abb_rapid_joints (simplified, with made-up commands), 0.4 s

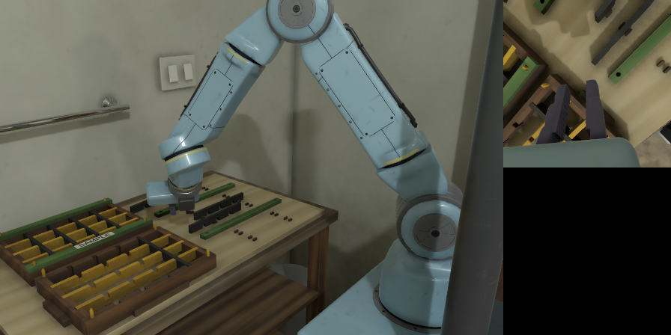R joints -26 30 4 117 -76 42 -71, 536 155 96, 45 -32 -83, -58 -82 0, 21. Torso joints 520. Base. Camera -173 700 500, 64 -69 -33, -73 -68 -1
MoveAbsJ [-26.1,29.8,3.9,117.0,-75.7,41.6,-70.9], v10, fine, tool0;
g_MoveTo 20.9;
Set_torso [520.2];
Set_base [0.0,0.0,0.0];

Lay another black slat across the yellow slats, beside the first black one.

MoveAbsJ [-21.9,32.2,0.4,112.2,-66.6,52.6,-68.5], v200, fine, tool0;
Set_base [0.0,0.2,0.0];
